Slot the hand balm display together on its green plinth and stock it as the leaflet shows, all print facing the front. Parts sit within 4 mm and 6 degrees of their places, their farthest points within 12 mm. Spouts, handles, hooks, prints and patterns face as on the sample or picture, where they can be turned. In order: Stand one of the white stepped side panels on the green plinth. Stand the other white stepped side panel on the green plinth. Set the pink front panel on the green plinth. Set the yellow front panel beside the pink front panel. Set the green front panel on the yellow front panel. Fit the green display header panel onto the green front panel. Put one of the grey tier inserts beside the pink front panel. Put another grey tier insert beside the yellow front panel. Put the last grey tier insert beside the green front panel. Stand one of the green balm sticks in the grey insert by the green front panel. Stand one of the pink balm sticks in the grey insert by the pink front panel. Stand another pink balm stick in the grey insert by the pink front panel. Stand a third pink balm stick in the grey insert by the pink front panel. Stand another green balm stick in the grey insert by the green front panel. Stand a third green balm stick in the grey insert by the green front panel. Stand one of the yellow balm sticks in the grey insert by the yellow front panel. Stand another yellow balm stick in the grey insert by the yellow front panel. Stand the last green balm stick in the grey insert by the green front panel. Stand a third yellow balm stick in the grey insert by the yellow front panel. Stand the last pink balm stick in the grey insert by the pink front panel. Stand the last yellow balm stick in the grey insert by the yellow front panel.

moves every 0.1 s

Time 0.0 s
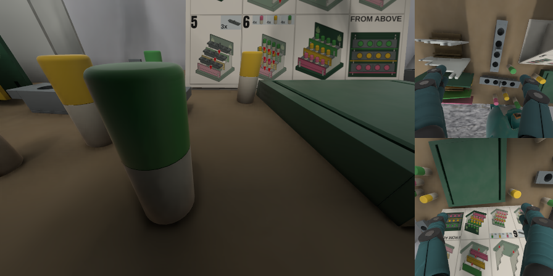C534 R547467305500600500400500503126t500425646i512574647m488574647e613418273 L442456336499600500600501497126t500575645i512426647m488426647e394418283 E502533

hold
R500498500 L500498500
R500494500e501501504 L500493500e499502504
R500488499e502499505 L500487499e498501506
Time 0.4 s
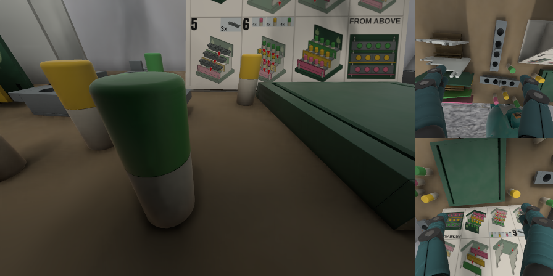C534 R547467305500600501400500503126t500425646i512574647m488574647e613420274 L442455336499600500600501497126t500575645i512426647m488426647e394420284 E502533

R500483500e501493504 L500483499e499495505
R500478500e500489503 L500478500501500500500e501491505
R500474499501500500500e499487503 L500474500e502488504
R500476499e499485502 L500476499e502486503
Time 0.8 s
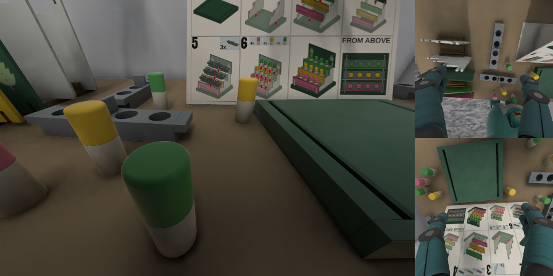C534 R547464304500600502400500503126t500425646i512574647m488574647e613424275 L442453335499600501600501497126t500575645i512426647m488426647e394425285 E502533

R500477500e499483500 L500476499e503484502
R500479500e499483500 L500479500e502484501
R500478500e499482499 L500478500e502482500
R500477500e499480498 L500477500e502481499
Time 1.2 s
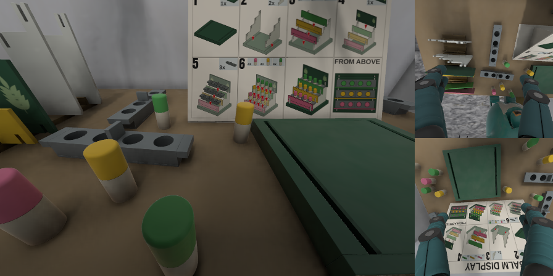C534 R547464303500600502400500503126t500425646i512574647m488574647e613426273 L442452333499600501600501497126t500575645i512426647m488426647e395427284 E502533

R500478499e499479497 L500477499501500500500e502480498
R499480499501500500500e499479496 L500479499e501480497
R499480499e499480496 L500480499e502481497
R500479500e499480496 L500479500e503480497
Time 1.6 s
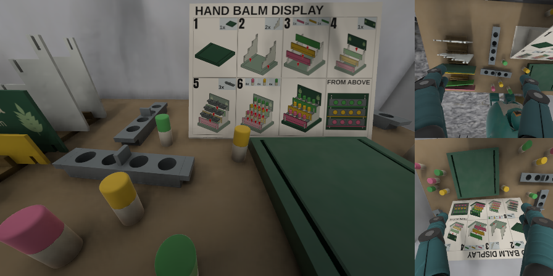C534 R547465301500600503400500503126t500425646i512574647m488574647e612427270 L442453332499600502600501497126t500575645i512426647m488426647e396429282 E502533

R501478500e498478495 L500477500e504478496
R500478499e498477493 L500478499e504477495
R500480499e498478493 L500480499e504479494
R500481500e497478492 L499481500e506479494
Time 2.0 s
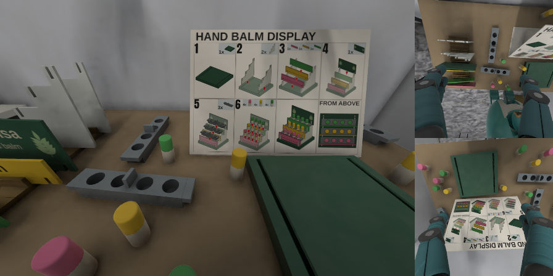C534 R547468299501600502400500503126t500425646i512574647m488574647e611430266 L442456330499600502600501497126t500575645i512426647m488426647e398432279 E502533

R500481501e496479491 L500482501e507480493
R500487501e496484492 L500488502e508484494
R500493502499500500500e495487492 L500494503499500500500e509487493
R500499503498500500500e496495496 L500500503499500500500e508495497
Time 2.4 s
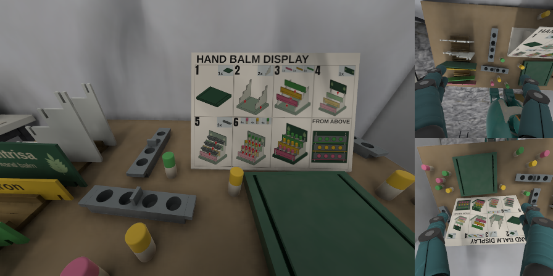C534 R547474299501600502400500503126t500425646i512574647m488574647e609434262 L442462330500600501600501497126t500575645i512426647m488426647e402436275 E502533

R500504502e498502501 L500505503499500500500
hold
hold
R500494499
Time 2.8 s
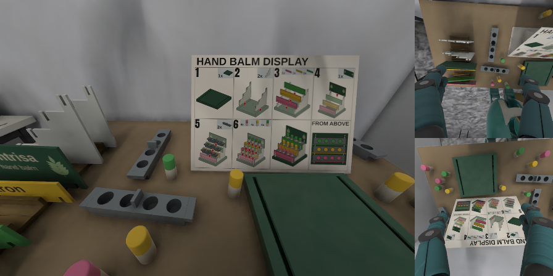C535 R547476300501600500400501503126t500425646i512574647m488574647e608435262 L442464331500600499600500497126t500575645i512426647m488426647e403437275 E502533

hold
R501494499 L498494499t500492500i500509500m500509500
R503487499e500489494 L496487500500499500500t500488500i500512500m500512500e502488496
R509483494500499500500e504486487 L489490498500497501500t500489500i500511500m500511500e496485490
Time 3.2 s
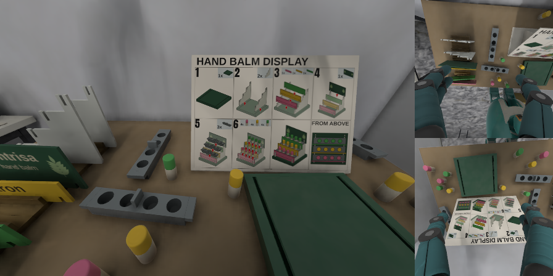C535 R548472299500600500400500503126t500425646i512574647m488574647e608432261 L440461330499600499600501498112t500566646i512436647m488436647e403435274 E502533

R518486487500497500500e513492482 L479506495500493501500t500492500i500511500m500511500e484491484
R529492480501494500500 L469524493501484500500t500493500i500511500m500511500e472497479
R539499474500491500500 L463537493501473500500t500494500i500511500m500511500e467507478
R547504470500486500500 L460542493500464500500t500494500i500511500m500511500e468512479
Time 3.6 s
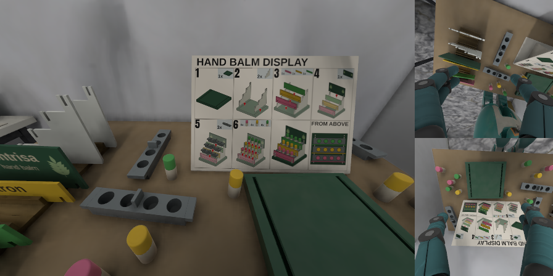C534 R562471290500600501400500491126t500425646i512574647m488574647e618432250 L426474328499600500596501529091t500557646i512449647m488449647e393434266 E502533

R550507468500482500500 L461543493500458500500t500493500i500511500m500511500
R551510467500481499500 L463543494500455501500t500492500i500511500m500511500
R551510467500481499500 L465540494500454501500t500492500i500511500m500511500
R549513469500482500500 L465544494499454500500t500491500i500512500m500512500
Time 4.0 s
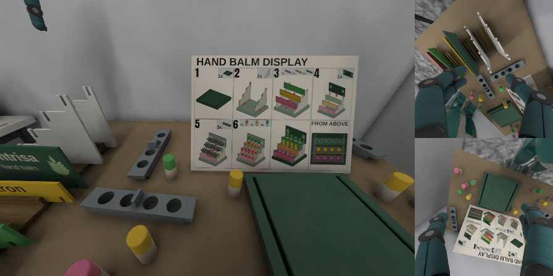C534 R584476275500600501407501463126t500425646i512574647m488574647e632438226 L410493325498600498555502583068t500548646i512462647m488462647e382440259 E502533

R547515470500483500500 L465549494499455500500t500491500i500512500m500512500
R540517474500487499500 L472551496499462501500t500491500i500505500m500505500
R531520480500492499500 L482554497500471501500t500489500i500506500m500506500
R519521489500496500500 L492547499500482500500t500488499
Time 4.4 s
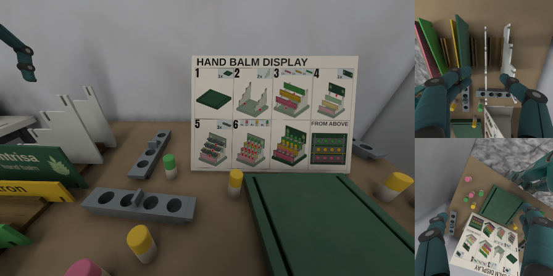C534 R600484265500600501414501448126t500425646i512574647m488574647e635441203 L399516324499600496506504600047t500535646i512472647m488472647e376448255 E502533

R509520495 L497534500500492500500t500498499i500503499m500503499
R503515498 L499520500t500490498i500510498m500509498
R501507499 L500508500t500498500i500502500m500502500
Lt500490498i500506499m500507499
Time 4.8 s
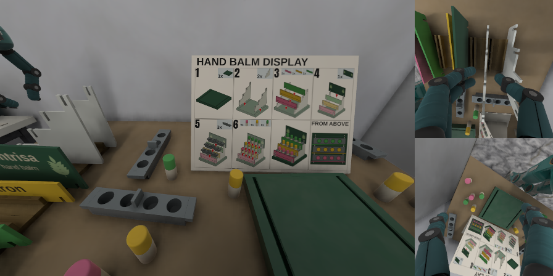C534 R601489264500600501415500448126t500425646i512574647m488574647e635442198 L399524324499600496502504600034t500528645i512478646m488477646e376452256 E502533

Lt500499501i500496501m500497501
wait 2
Li500498500
hold
L500499500m500499500
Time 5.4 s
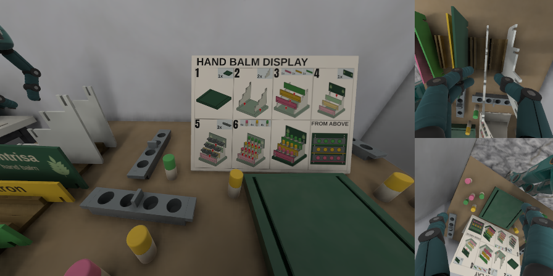C534 R601489264500600501415500448126t500425646i512574647m488574647e635442198 L399524324499600496503504600036t500527646i512474647m488475647e376451256 E502533

hold
hold
L501508502500499499500t500495500i500504500m500505500
L502518503t500494500i500505500
L501524502t500494500i500505500m500506500
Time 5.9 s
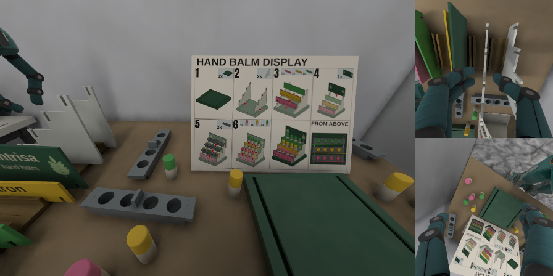C534 R601489264500600501415500448126t500425646i512574647m488574647e635442198 L399527324500600496502504600029t500523646i512477647m488477647e376453257 E502533

L500526500t500494500i500505500m500506500
L500528500t500494500i500505500m500506500
L500527500t500494500i500505500m500506500
L500528500t500494500i500505500m500506500
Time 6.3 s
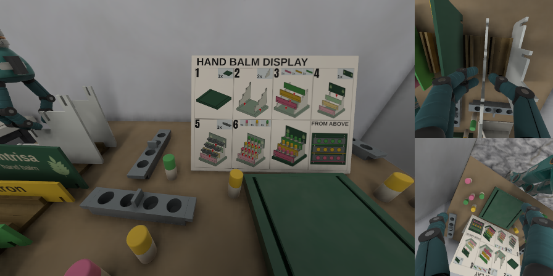C534 R601489264500600501415500448126t500425646i512574647m488574647e635442198 L400539325500600496502504600016t500516646i512482647m488484647e377458259 E502533

L500526500t500494500i500505500m500506500
L500516500t500494500i500505500m500506500
L500505500t500494500i500505500m500506500
R500500500 Lt500497500i500505500m500503500
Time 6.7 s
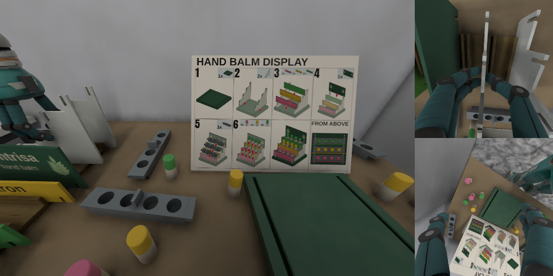C534 R601489264500600501415500448126t500425646i512574647m488574647e635442198 L400547325500600496502504600004t500510646i512488647m488490648e377461260 E502533

Lt500500499i500505500m500501499
Lt500494497i500503498m500506497
Lt500484492i500509495m500513494
Lt500475487i500515492m500519491
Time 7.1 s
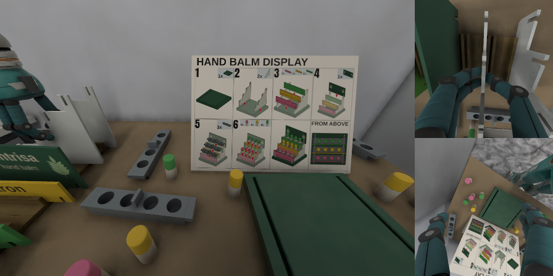C534 R601489264500600501415500448126t500425646i512574647m488574647e635441198 L400547325500600496502504600000t500508645i512490646m488491647e377461260 E502533

L500500500t500474485i500518491m500521490
hold
Lt500476486
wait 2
L500495500
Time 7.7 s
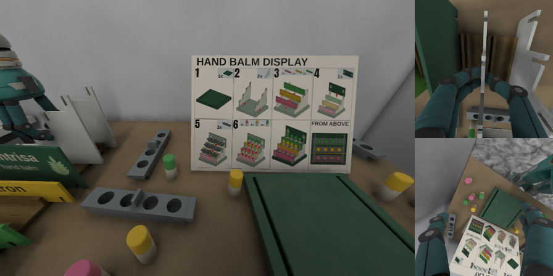C534 R601489264500600501415500448126t500425646i512574647m488574647e635442198 L400547325500600496502504600000t500507645i512491646m488491647e377461260 E502533

L500489500
L500482500
L503477500e500487498
L514475499
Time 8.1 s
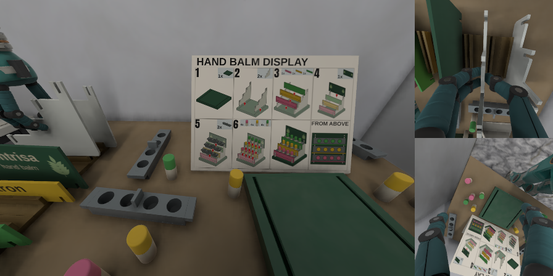C534 R601489264500600501415500448126t500425646i512574647m488574647e635441198 L401538325500600497502503600000t500507645i512491646m488491647e377458259 E502533

L527477498499501500500
L543481494499507499500
L553484489500515499500
L548485484500528500500
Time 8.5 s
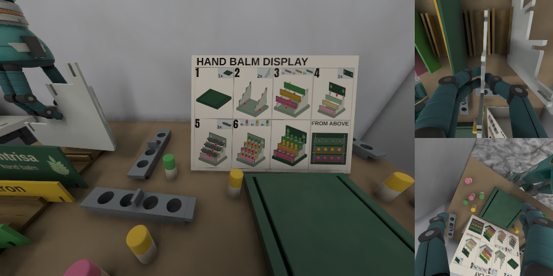C534 R601489264500600501415500448126t500425646i512574647m488574647e635441198 L420530321500600496519504598000t500507645i512491646m488491647e380454262 E502533

L537486481499540500500
L527488482499546499500e504493502
L522491483499547499500e504493502
L520492485499546499500
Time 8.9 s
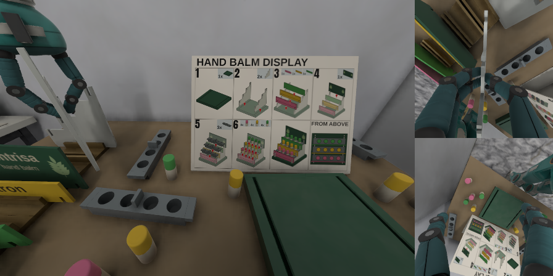C534 R601489264500600501415500448126t500425646i512574647m488574647e635442198 L431525313497600496577505564000t500507645i512491646m488491647e382451263 E502533

L520494485499547500500
L519493486499547500500
L518494486499547500500
L518495487499547500500e506496505
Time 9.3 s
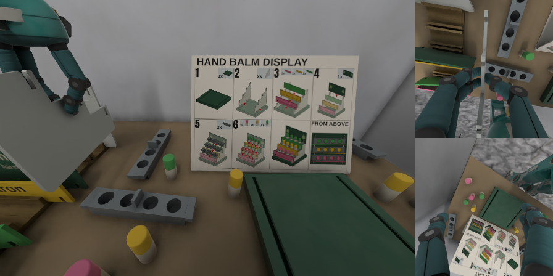C534 R601489264500600501415500448126t500425646i512574647m488574647e635442198 L439523307495600497600505497000t500507645i512491646m488491647e383451265 E502533

L518495486499547501500
L518494486500547501500
L519495485500547501500
L520495485500546500500
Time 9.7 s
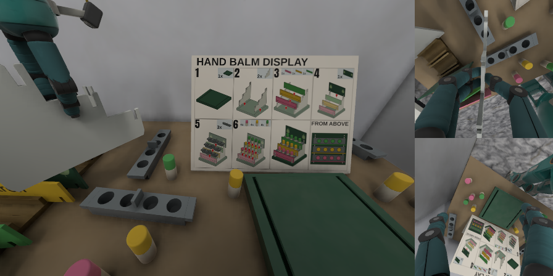C534 R601489264500600501415500448126t500425646i512574647m488574647e635441198 L448520301492600502573507432000t500507645i512491646m488491647e386450267 E502533

L520495484500547500500e507496505
L522495483500547501500
L524495481501545501500
L526498479501540500500
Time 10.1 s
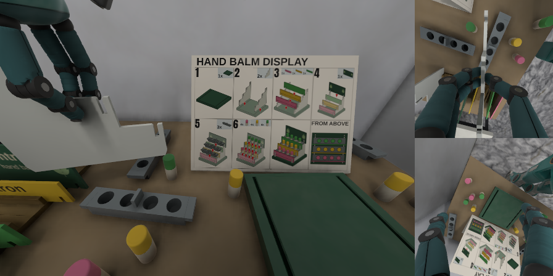C534 R601489264500600501415500448126t500425646i512574647m488574647e635441198 L458518293494600507513508401000t500507645i512491646m488491647e389448270 E502533

L525501479500532500500
L518507484500519500500
L510512490500509500500
L504510494
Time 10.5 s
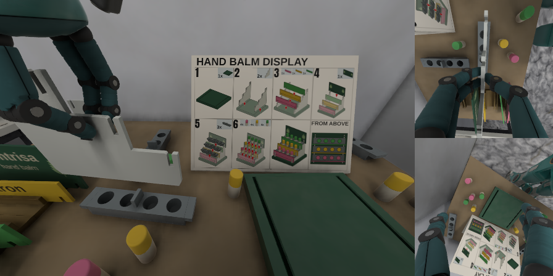C534 R601489264500600501415500448126t500425646i512574647m488574647e635441198 L465522287496600509486508401000t500507645i512491646m488491647e393450274 E502533

hold
hold
hold
B501499496
B504494483
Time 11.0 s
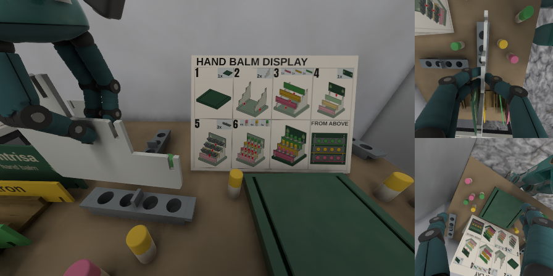C534 R601489264500600501415500448126t500425646i512574647m488574647e635441198 L465522286496600509487508401000t500507645i512491646m488491647e394451275 E502533

B507488466
B510483451
B512480441
B513478436
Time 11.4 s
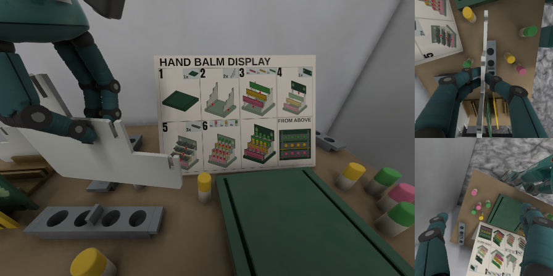C534 R601489264500600501415500448126t500425646i512574647m488574647e635441198 L465522286496600508487508401000t500507645i512491646m488491647e394451274 E502533

B513478435
B512480442
B510484454
B506489469
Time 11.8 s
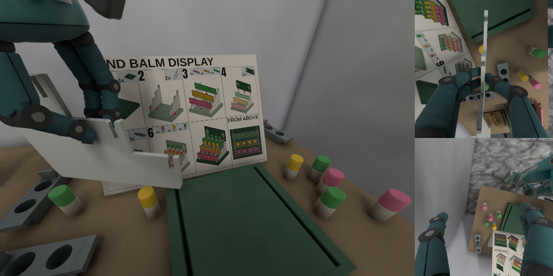C534 R601489264500600501415500448126t500425646i512574647m488574647e635441198 L465522286496600508487508401000t500507645i512491646m488491647e393451274 E502533

B502496487
hold
hold
Li500519491
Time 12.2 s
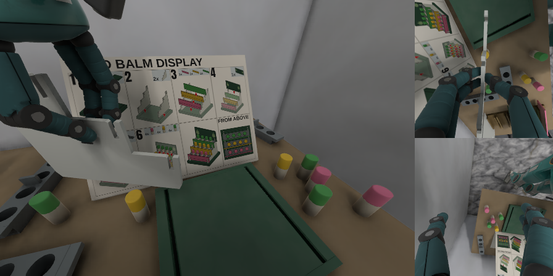C534 R601489264500600501415500448126t500425646i512574647m488574647e635441198 L465522286496600509487508401000t500507645i512491646m488491647e394451274 E502533

L501500501
hold
hold
hold
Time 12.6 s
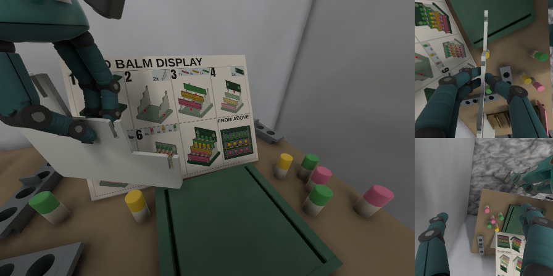C534 R601489264500600501415500448126t500425646i512574647m488574647e635441198 L465522287496600509487508401000t500507645i512491646m488491647e394451274 E502533

E495500
E482500
E469500
E469500
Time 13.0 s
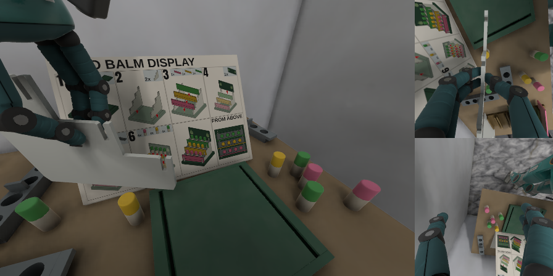C534 R599489270500600501418500443126t500425646i512574647m488574647e637441206 L461522284495600508493508401000t500507645i512491646m488491647e391451268 E498533

hold
hold
hold
hold
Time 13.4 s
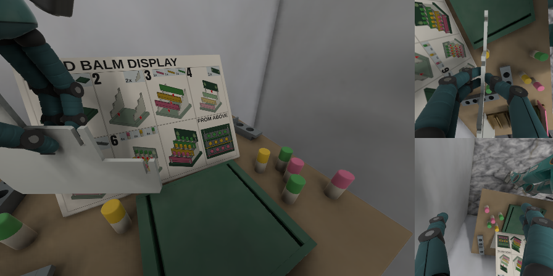C534 R596489277500600501422500437126t500425646i512574647m488574647e638441216 L457522281495600508500508400000t500507645i512491646m488491647e389451260 E494533

hold
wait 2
L502492499500503500500
L505486497500508500500
L512492493501519500500
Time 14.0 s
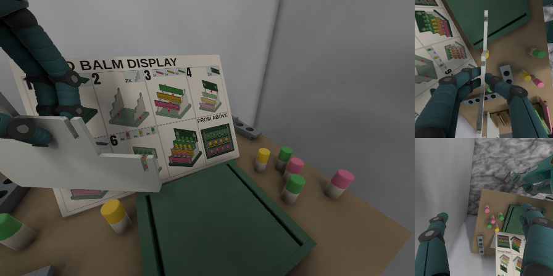C534 R596489277500600501422500437126t500425646i512574647m488574647e638441216 L458519281495600508494508400000t500507645i512491646m488491647e389449260 E494533

L520503489501530501500
L523509489501539501500
L523512490501544500500e512507512
L523514489501545500500
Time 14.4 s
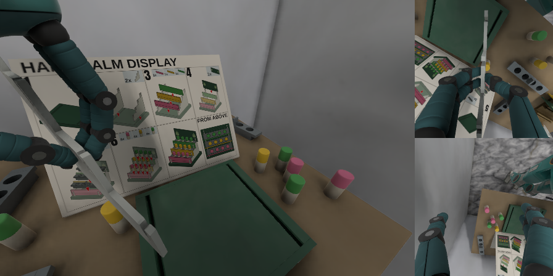C534 R596489277500600501422500437126t500425646i512574647m488574647e638441216 L469523276500599511435509424000t500507645i512491646m488491647e394452265 E494533

L525516489501543500500
L526521488501530499500
L525526489500515499500
L516526492500506500500
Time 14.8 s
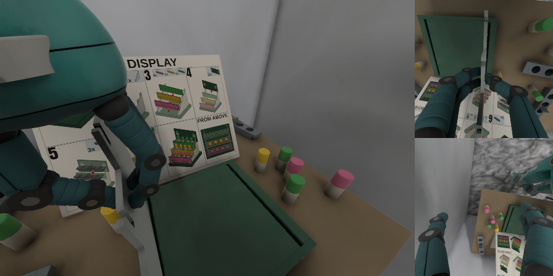C534 R596489277500600501422500437126t500425646i512574647m488574647e638441216 L480533271505599510412509454000t500507645i512491646m488491647e403459272 E494533

L506522497
L501513499
hold
hold
hold
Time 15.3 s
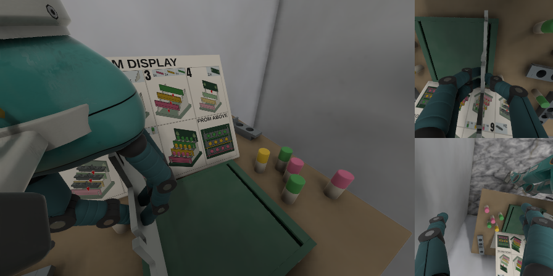C534 R596489277500600501422500437126t500425646i512574647m488574647e638441216 L480538271505599511411509454000t500507645i512491646m488491647e405464274 E494533

L499506504497500501500
L497512506495501503500
L498509504496501502500
hold
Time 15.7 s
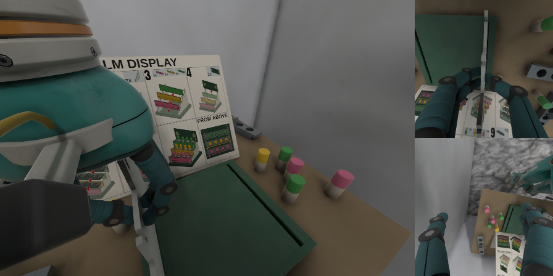C534 R596489277500600501422500437126t500425646i512574647m488574647e638441216 L480541272502600506411505455000t500507645i512491646m488491647e405466274 E494533

L500500500
hold
hold
L499502500500500501500
L499505500
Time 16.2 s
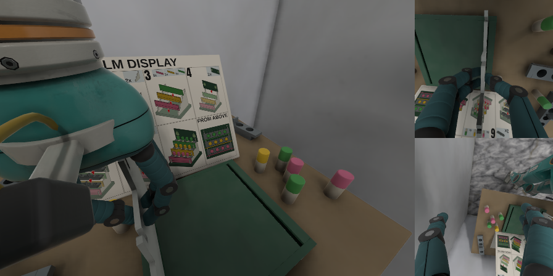C534 R596489277500600501422500437126t500425646i512574647m488574647e638441216 L479541272502600505411504455000t500507645i512491646m488491647e405466274 E494533

L500508499
L500510499
L500511500
L500512500
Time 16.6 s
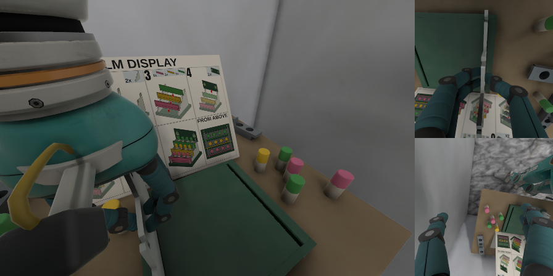C534 R596489277500600501422500437126t500425646i512574647m488574647e638442216 L480545272502600506411504455000t500507645i512491646m488491647e406469274 E494533

L499514500t500477487i500520490m500522489e502506501
L499516499
hold
hold
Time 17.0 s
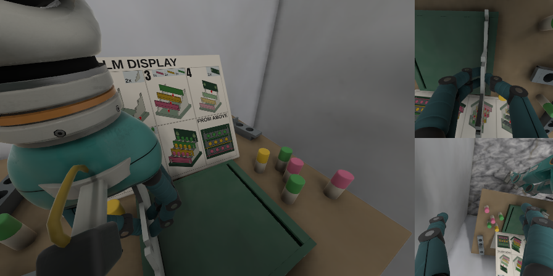C534 R596489277500600501422500437126t500425646i512574647m488574647e638442216 L480548272502600506411505455000t500507645i512491646m488491647e406470275 E494533

L499506499
hold
Lt500482491i500515494m500517493
L499504499t500494497i500505498m500506498
L499503500t500501500i500499500m500499500
L499503500t500502500i500498500m500498500
L499502500t500503500i500497500m500497500
